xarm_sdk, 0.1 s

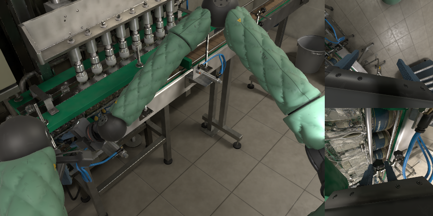R 872 -404 994, 82 -23 -52, -51 14 -85, 31. L 764 -57 1191, 0 0 -100, 0 100 0, 110. Camera 515 264 1770, 4 -72 -69, -100 0 -5
right.set_servo_cartesian([872.4, -404.5, 994.2, -121.7, -0.3, -105.6])
right.set_gripper_position(243)
left.set_servo_cartesian([764.1, -56.9, 1190.7, 179.9, 0.0, -179.9])
left.set_gripper_position(850)

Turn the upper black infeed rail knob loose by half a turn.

right.set_servo_cartesian([879.5, -408.0, 989.3, -124.7, 0.7, -106.1])
right.set_gripper_position(1)
left.set_servo_cartesian([766.5, -57.7, 1189.2, 179.9, -0.1, -180.0])
